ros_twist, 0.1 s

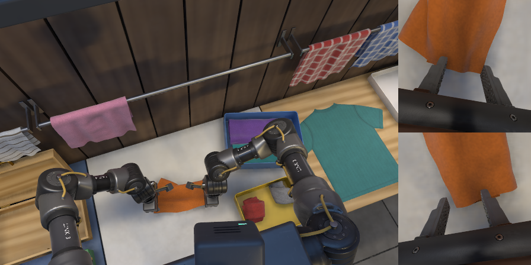R 352 -91 52, 3 11 -99, 98 -22 0, 49. L 398 112 52, -3 -12 -99, -97 22 0, 53. Camera 109 27 1284, 39 -13 -91, -31 -95 0

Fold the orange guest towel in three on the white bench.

right_twist: {linear: {x: 0.000, y: 0.000, z: 0.000}, angular: {x: 0.00, y: 0.00, z: 0.00}}
right_gripper: {position: 0.049}
left_twist: {linear: {x: 0.000, y: 0.000, z: 0.000}, angular: {x: 0.00, y: 0.00, z: 0.00}}
left_gripper: {position: 0.050}
